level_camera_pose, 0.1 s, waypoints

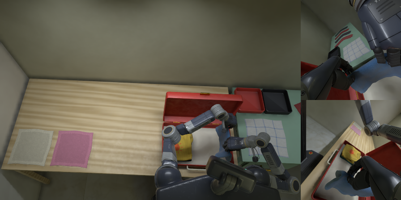R 523 1449 416, 0 100 1, -99 0 15, 4, tips 14 41 123, 20 60 126, 5 60 125, -13 54 122, -28 56 109. L 529 1448 570, -1 100 0, -100 -1 -6, 4, tips 16 -42 122, 22 -62 126, 4 -61 125, -12 -55 122, -27 -57 110. Base. Camera 2450, 2 89 46, 100 -3 0
R631862354500600501401500515004t500500500i500500500m500500500r500500500l500500500 L632862392499600500400499494004t500500500i500500500m500500500r500500500l500500500 B500500500

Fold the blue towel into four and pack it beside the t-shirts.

R635868354500600501401500515000t505527487i500482493m500492497r500499500 L636868393500600500400500494000t502476488i498519493m500508497r500499500 B500499500
